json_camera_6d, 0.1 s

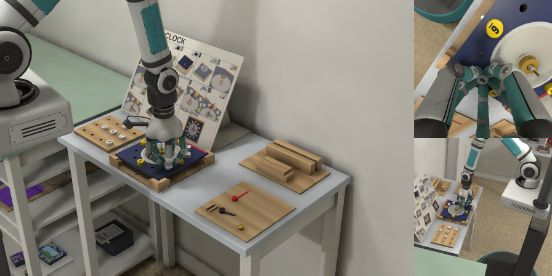R -112 66 1657, 2 87 50, 84 -28 46, 15, tips 0 -16 146, 14 -5 146, 9 12 145, -9 13 145, -16 -5 145. Base. Camera 923, -1 -87 -49
{"arm": {"position": [-0.112, 0.066, 1.657], "rotation": [-0.543, -0.409, 0.733, 0.839, -0.282, 0.464], "gripper": 0.015, "thumb": [0.000, -0.016, 0.146], "index": [0.014, -0.005, 0.146], "middle": [0.009, 0.012, 0.145], "ring": [-0.009, 0.013, 0.145], "little": [-0.016, -0.005, 0.145]}, "base": [0.000, 0.000, 0.000]}

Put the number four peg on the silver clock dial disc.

{"arm": {"position": [-0.112, 0.069, 1.659], "rotation": [-0.543, -0.409, 0.733, 0.839, -0.283, 0.464], "gripper": 0.000, "thumb": [0.000, -0.006, 0.141], "index": [-0.001, 0.000, 0.137], "middle": [0.001, 0.000, 0.138], "ring": [0.001, -0.001, 0.135], "little": [0.000, 0.001, 0.136]}, "base": [0.000, 0.000, 0.000]}
